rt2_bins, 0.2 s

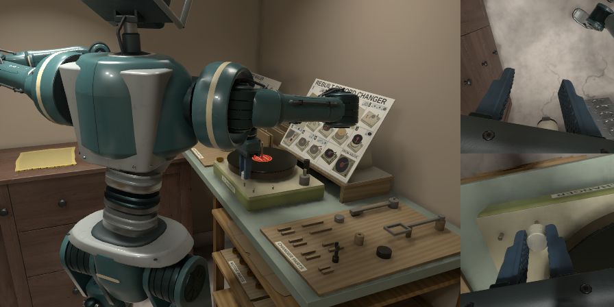R 389 -133 100, 0 0 -100, 68 73 0, 20. L 309 330 252, 0 0 -100, -92 -39 0, 50. Base. Camera -667 -520 583, 87 36 -35, 39 -92 1

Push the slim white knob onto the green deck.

0 127 128 119 128 128 128 255 128 128 128 128 128 128 138 128 128 128
